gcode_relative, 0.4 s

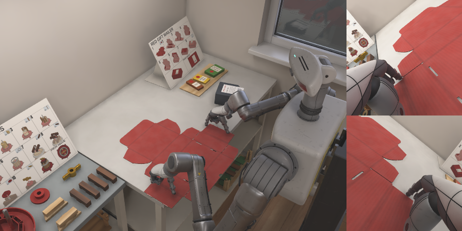R 502 -287 17, -8 1 -100, 100 -1 -8, 73, tips 9 -10 133, 16 112 134, 6 47 81, -11 43 72. L 504 166 15, -9 1 -100, -100 1 9, 75, tips 9 10 133, 16 -115 133, 7 -47 80, -11 -43 72. Base. Camera -108 976 1257, 44 -63 -64, -81 -58 1

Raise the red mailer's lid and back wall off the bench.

T1 G91 G1 X15.0 Y6.5 Z29.5 A0.1 B0.2 C0.3 S59.3
T1 M100 (thumb) 1.5 8.8 0.6
T1 M100 (index) -0.9 0.9 -1.4
T2 G91 G1 X3.5 Y-0.7 Z23.4 A0.4 B0.1 C0.1 S75.2
T2 M100 (index) 0.1 2.4 0.4
